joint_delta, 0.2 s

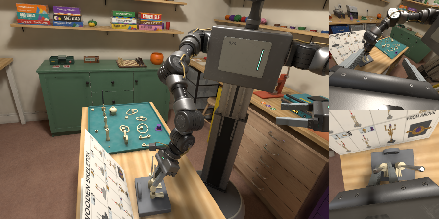R joints 80 -1 -125 54 -62 -15 14, 661 -170 116, 34 -31 -89, -68 -74 0, 19. L joints 85 56 -85 97 -32 52 -116, 527 183 467, -13 -95 -28, -99 13 0, 110. Torso joints 875. Base. Camera 1179 77 726, -81 -36 -45, -44 89 8

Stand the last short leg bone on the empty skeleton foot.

R482491493471514501488490 B500500500
